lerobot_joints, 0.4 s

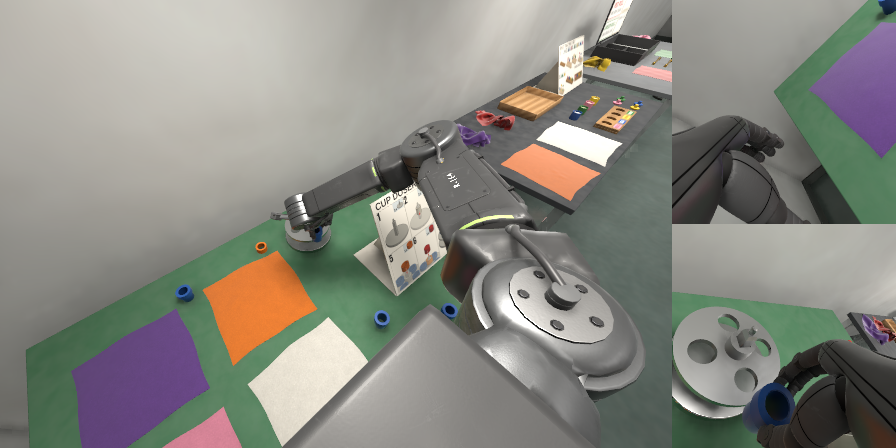R joints 83 48 -118 93 -135 73 -57, 537 -330 976, -1 0 -100, 53 -85 0, 32, tips 13 16 104, 21 61 105, 6 60 105, -9 36 47, -18 35 43. L joints 44 98 -86 118 28 -22 64, 369 433 1000, 0 0 -100, -100 0 0, 81, tips 13 10 103, 18 -89 104, 3 -90 105, -11 -90 102, -24 -88 86. Torso joints 899. Base. Head -40 48. Camera 114 -50 1567, 51 -43 -74, -64 -77 0
{"right_j1.pos": 82.5, "right_j2.pos": 47.6, "right_j3.pos": -118.0, "right_j4.pos": 93.0, "right_j5.pos": -134.8, "right_j6.pos": 73.2, "right_j7.pos": -57.2, "right_grip.pos": 39, "right_thumb_x.pos": 12.6, "right_thumb_y.pos": 16.2, "right_thumb_z.pos": 104.3, "right_index_x.pos": 20.5, "right_index_y.pos": 61.2, "right_index_z.pos": 105.1, "right_middle_x.pos": 5.7, "right_middle_y.pos": 60.0, "right_middle_z.pos": 105.2, "right_ring_x.pos": -8.9, "right_ring_y.pos": 36.1, "right_ring_z.pos": 46.7, "right_little_x.pos": -18.2, "right_little_y.pos": 34.7, "right_little_z.pos": 42.9, "left_j1.pos": 43.8, "left_j2.pos": 97.9, "left_j3.pos": -86.4, "left_j4.pos": 118.1, "left_j5.pos": 28.1, "left_j6.pos": -22.5, "left_j7.pos": 64.3, "left_grip.pos": 100, "left_thumb_x.pos": 12.6, "left_thumb_y.pos": 10.3, "left_thumb_z.pos": 103.3, "left_index_x.pos": 17.7, "left_index_y.pos": -89.0, "left_index_z.pos": 104.3, "left_middle_x.pos": 3.4, "left_middle_y.pos": -89.5, "left_middle_z.pos": 105.2, "left_ring_x.pos": -10.6, "left_ring_y.pos": -90.1, "left_ring_z.pos": 102.1, "left_little_x.pos": -23.7, "left_little_y.pos": -87.9, "left_little_z.pos": 85.7, "t1.pos": 898.9, "forward.pos": 0.0, "left.pos": 0.0, "turn_left.pos": 0.0, "pan.pos": -39.9, "tilt.pos": 48.1}

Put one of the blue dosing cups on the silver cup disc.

{"right_j1.pos": 82.9, "right_j2.pos": 40.0, "right_j3.pos": -118.7, "right_j4.pos": 80.8, "right_j5.pos": -126.7, "right_j6.pos": 74.0, "right_j7.pos": -55.1, "right_grip.pos": 21, "right_thumb_x.pos": 15.6, "right_thumb_y.pos": 40.2, "right_thumb_z.pos": 97.3, "right_index_x.pos": 19.0, "right_index_y.pos": 49.3, "right_index_z.pos": 102.2, "right_middle_x.pos": 5.2, "right_middle_y.pos": 49.0, "right_middle_z.pos": 101.2, "right_ring_x.pos": -9.1, "right_ring_y.pos": 36.4, "right_ring_z.pos": 46.3, "right_little_x.pos": -17.6, "right_little_y.pos": 33.8, "right_little_z.pos": 43.6, "left_j1.pos": 43.9, "left_j2.pos": 97.9, "left_j3.pos": -86.6, "left_j4.pos": 118.1, "left_j5.pos": 27.7, "left_j6.pos": -22.4, "left_j7.pos": 64.6, "left_grip.pos": 100, "left_thumb_x.pos": 12.6, "left_thumb_y.pos": 10.3, "left_thumb_z.pos": 103.3, "left_index_x.pos": 17.7, "left_index_y.pos": -89.0, "left_index_z.pos": 104.3, "left_middle_x.pos": 3.4, "left_middle_y.pos": -89.5, "left_middle_z.pos": 105.2, "left_ring_x.pos": -10.6, "left_ring_y.pos": -90.1, "left_ring_z.pos": 102.1, "left_little_x.pos": -23.7, "left_little_y.pos": -87.9, "left_little_z.pos": 85.7, "t1.pos": 899.8, "forward.pos": 0.0, "left.pos": -0.2, "turn_left.pos": 0.0, "pan.pos": -39.9, "tilt.pos": 48.0}
